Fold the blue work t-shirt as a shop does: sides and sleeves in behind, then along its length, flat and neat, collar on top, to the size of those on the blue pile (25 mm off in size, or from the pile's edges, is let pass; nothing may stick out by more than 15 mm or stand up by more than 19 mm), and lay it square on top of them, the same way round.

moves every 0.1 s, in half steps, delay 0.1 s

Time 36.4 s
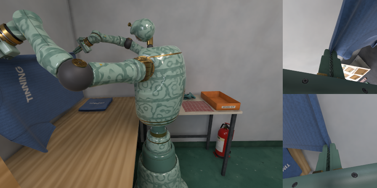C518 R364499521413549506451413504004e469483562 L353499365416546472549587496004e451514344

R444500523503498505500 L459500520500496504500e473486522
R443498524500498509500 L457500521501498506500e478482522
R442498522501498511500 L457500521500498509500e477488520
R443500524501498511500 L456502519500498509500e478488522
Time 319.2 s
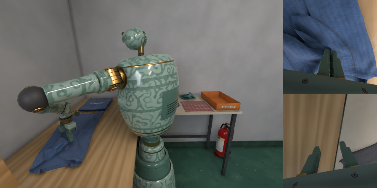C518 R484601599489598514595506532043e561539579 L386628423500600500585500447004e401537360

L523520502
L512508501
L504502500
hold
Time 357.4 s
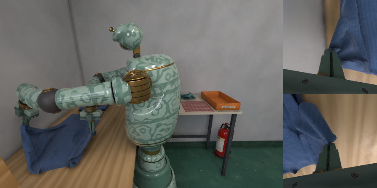C518 R421613420496599490600505505004e416548497 L332592416456589513584546469004e414540364

R509470505
R512454507
R515442508
R516438510
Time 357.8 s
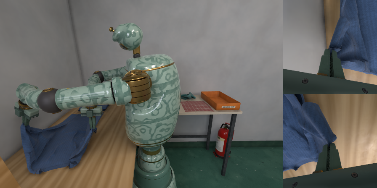C518 R423606421496599490600505506004e415544498 L332592416456589513584546469004e414540364

R516438510
R512448507
R509462505
R506480504
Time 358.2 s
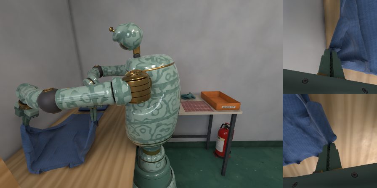C518 R425594423496599490600505506004e414533499 L332592416456589513584546469004e414540364

hold
R502498499
hold
hold
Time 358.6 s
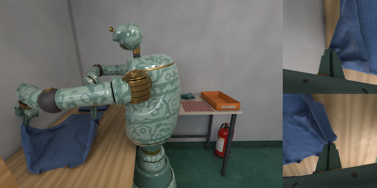C518 R426592423496599490600505506004e414531500 L332592416456589513584546469004e414540364

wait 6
R490500498
R476500496498502501500
R458500492497502504500
R441500489498502505500e500518500
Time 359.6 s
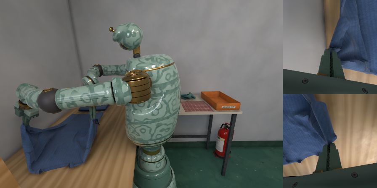C518 R423593423496599490600505505004e414532500 L332592416456589513584546469004e414540364

R426500485496502506500
R414504484496502506500
R412512483494502510500
R409520483494504514500
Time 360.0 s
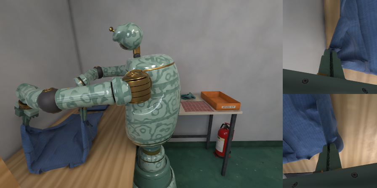C518 R408593420492599488600508504004e414536499 L332592416456589513584546469004e414540364

R412532483492506515500
R413540483492506515500
R416546483492504515500
R419550484492504515500
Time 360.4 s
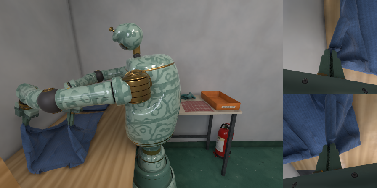C518 R390600416483597484598517500004e415543496 L332592416456589513584546469004e414540364

R423554484492504515500
R426560485490504516500
R433566486489504514500
R443570488491506513500
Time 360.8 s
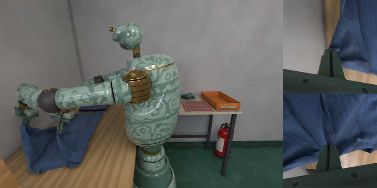C518 R373611413473594479596526496004e416552491 L332592416456589513584546469004e414540364

R460568491492506511500
R474562493493504508500
R484546495495504507500
R491532495
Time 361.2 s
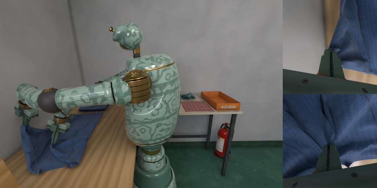C518 R364626411467591475594532491004e419561486 L332592416456589513584546469004e414540364

R496516497
R500504500498500501500
hold
hold
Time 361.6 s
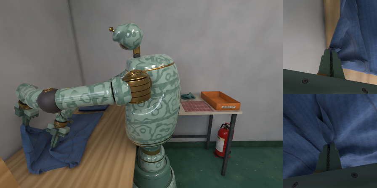C518 R363630411465590474594534489004e421564484 L332592416456589513584546469004e414540364

hold
R500500500
hold
R503498501
R507490501502500499500
R513482505503500496500
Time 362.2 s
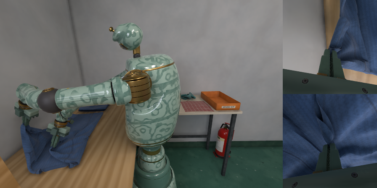C518 R363630411465590474594533489004e421564485 L332592416456589513584546469004e414540364

R524470508504498494500
R534462510505496493500
R545458514506496490500
R553456516507496488500
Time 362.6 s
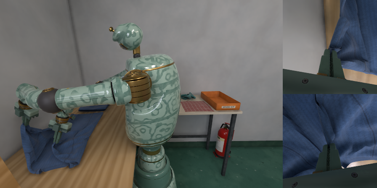C518 R368623413469592476595530492004e419561488 L332592416456589513584546469004e414540364

R559464520509496487500
R563472520509496487500e490470525
R568480520508496485500e492476524
R572484520508498485500
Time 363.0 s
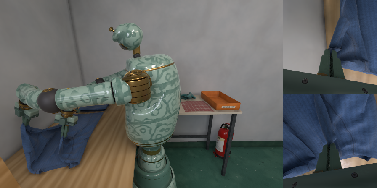C518 R380616417478596481597522496004e418556494 L332592416456589513584546469004e414540364

R575488521506498486500
R575490521506496486500
R575494521506496486500
R574498519507496488500
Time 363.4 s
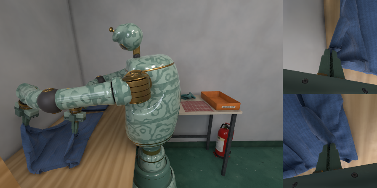C518 R395614421487598484599513499004e417553500 L332592416456589513584546469004e414540364

R577508520508496489500
R580518521506496490500
R581528520506496490500
R579536519506494490500
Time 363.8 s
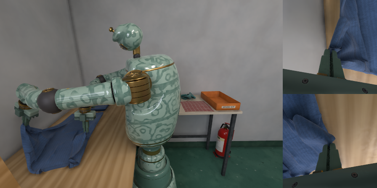C518 R411616425494599488600506502004e417552503 L332592416456589513584546469004e414540364

R563544516507494492500
R544550512505496493500
R515556504504498496500
R490558498505498497500
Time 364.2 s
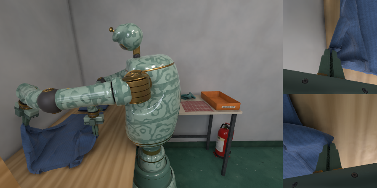C518 R423626428500600493600501505004e419557504 L332592416456589513584546469004e414540364

R475548495
R471536494504500500500
R475524495
R482514495
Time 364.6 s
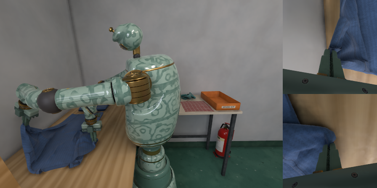C518 R418635427501600496600499506004e420563500 L332592416456589513584546469004e414540364

hold
R497500499501500502500
R500500500
hold
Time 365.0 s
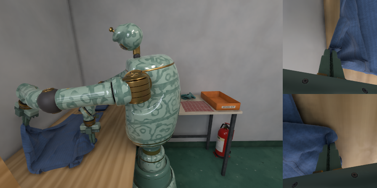C518 R416637427500600497600500506004e421564499 L332592416456589513584546469004e414540364

hold
R500500500500500500511
hold
R502500499500500500516
R500500500
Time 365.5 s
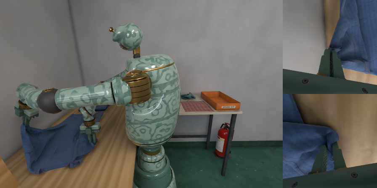C518 R416637427500600497600500506015e421564499 L332592416456589513584546469004e414540364

R500500500500500500514
R500494500
R502486499500500500506
R504462500
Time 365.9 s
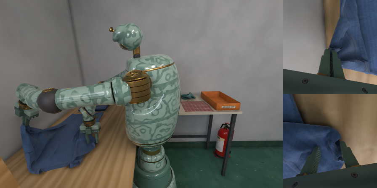C518 R416637427500600497600500506045e420564499 L332592416456589513584546469004e414540364

R507438501500500500506
R511422504
R512424507
R510450506
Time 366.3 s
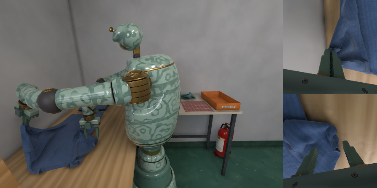C518 R417626427500600496600500506057e418556500 L332592416456589513584546469004e414540364

hold
R503498501
hold
hold
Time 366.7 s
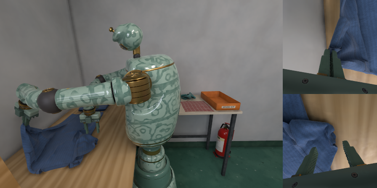C518 R418619428500600497600500506057e417552501 L332592416456589513584546469004e414540364

hold
R499516494502492499484
R497534490503484501468
R499544489503480501500
R498542492504480503493
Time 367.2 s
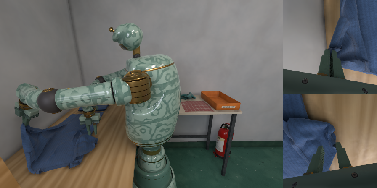C518 R418623427501600498599499511025e417554499 L332592416456589513584546469004e414540364

R500542496503484501500
R499544498503490501500
R500544500
R502540499
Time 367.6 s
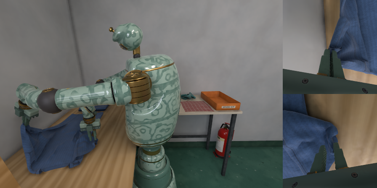C518 R417632426500600500597500522018e419560496 L332592416456589513584546469004e414540364

R500526500
hold
hold
hold
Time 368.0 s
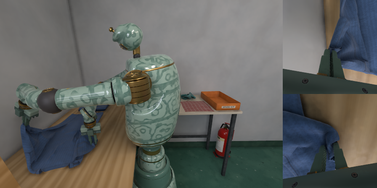C518 R417638426500600500597500523018e420564495 L332592416456589513584546469004e414540364

R502500499
R502502499
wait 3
R500502500
hold
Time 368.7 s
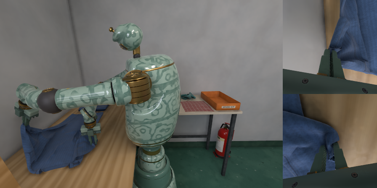C518 R417638425500600500597500523018e420564495 L332592416456589513584546469004e414540364

hold
hold
R505502502500498500510
R511502504500500500524
R515500504500500500500
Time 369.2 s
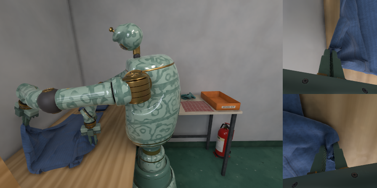C518 R417638426500600500597500523025e421564496 L332592416456589513584546469004e414540364

R517500503500500500514
R518502505e505508506
R516502505500500500504
R513500505
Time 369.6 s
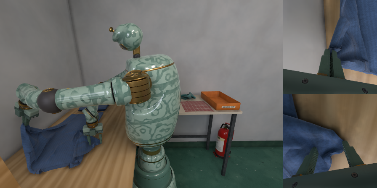C518 R420638426500600500597500523056e421565497 L332592415456589513584546469004e414540364

R510498502500500500496
R513488503
R520474504500500500490
R528466506500500500490
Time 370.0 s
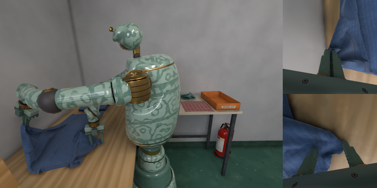C518 R423638427500600500597500523055e421565497 L332592416456589513584546469004e414540364

R530468507500500500496
R521480505
hold
hold
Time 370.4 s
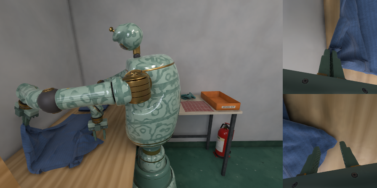C518 R428632428500600499597500523044e420561499 L332592416456589513584546469004e414540364

hold
R502498499
R503502501500502500488
R507516505500510500500
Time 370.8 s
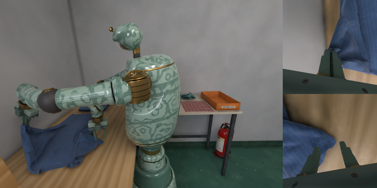C518 R428632428500600500597500523042e420561499 L332592416456589513584546469004e414540364

R511528508500516500500
R510522506500514500500
hold
hold
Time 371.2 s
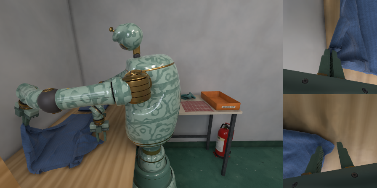C518 R430636429500600500599500514032e421564500 L332592416456589513584546469004e414540364

hold
R501512502
R501522502
hold
R500504500
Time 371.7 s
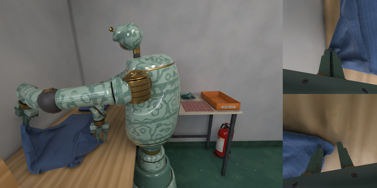C518 R430638430500600500599500514032e422565500 L332592416456589513584546469004e414540364

hold
hold
R500502500500500500495
R502502499
R504502500500500500495
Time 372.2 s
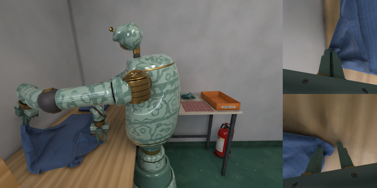C518 R430639429500600500599500514027e422566500 L332592416456589513584546469004e414540364

hold
R504502500502500499494
hold
R504502500500500500495
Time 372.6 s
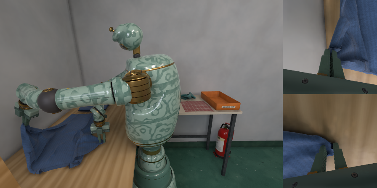C518 R430639429500600500599500514017e422566499 L332592416456589513584546469004e414540364

R505502502
R505502502499500498494
R504502503501500497494
R503502501
